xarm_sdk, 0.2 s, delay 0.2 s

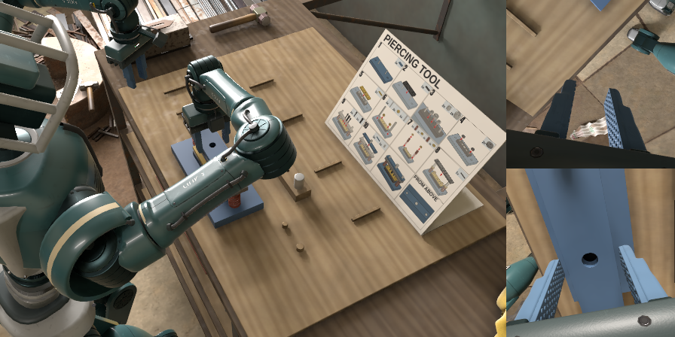R 432 -26 150, 1 0 -100, 96 -28 1, 57. L 392 201 229, 0 0 -100, -97 -25 0, 31. Base. Camera -82 -723 1065, 44 48 -76, 73 -68 -1
right.set_servo_cartesian([432.2, -25.9, 150.4, 179.6, 0.1, 73.9])
right.set_gripper_position(440)
left.set_servo_cartesian([392.4, 201.1, 229.4, 180.0, -0.1, -75.8])
left.set_gripper_position(238)
base.move(0.0, 0.0, 0.0)

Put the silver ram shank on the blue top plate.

right.set_servo_cartesian([462.1, -68.4, 184.9, 179.5, 0.0, 67.7])
right.set_gripper_position(301)
left.set_servo_cartesian([392.4, 201.1, 229.7, 180.0, -0.1, -75.8])
base.move(0.0, 0.2, 0.0)
